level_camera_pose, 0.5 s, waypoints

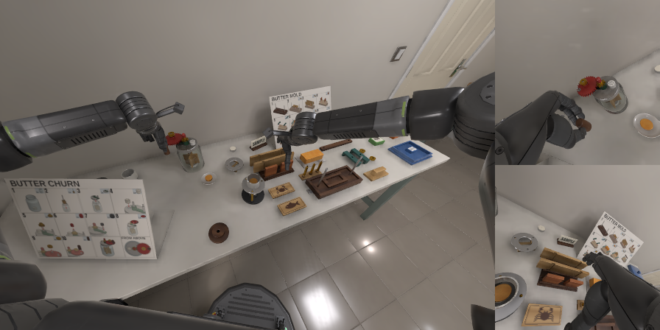R 143 451 491, 0 100 0, -3 0 100, 96, tips 15 -31 112, 21 125 112, 4 125 113, -13 126 109, -29 119 91. L -315 399 482, 0 100 0, 51 0 -86, 10, tips 15 -33 124, 24 -60 126, 6 -56 125, -10 -43 56, -22 -42 51. Base. Head 7 46. Camera 654, 0 72 70, 100 0 0
R536613373500600500497500600096t500500500i500500500m500500500r500500500l500500500 L421600370500600500551500414010t500500500i500500500m500500500r500500500l500500500 B500500500 E500500

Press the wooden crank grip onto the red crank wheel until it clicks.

Rt499500500i500501499l499502497 L405599397500600500556500417000t502485496i498510496m500504498l501501501 E500499
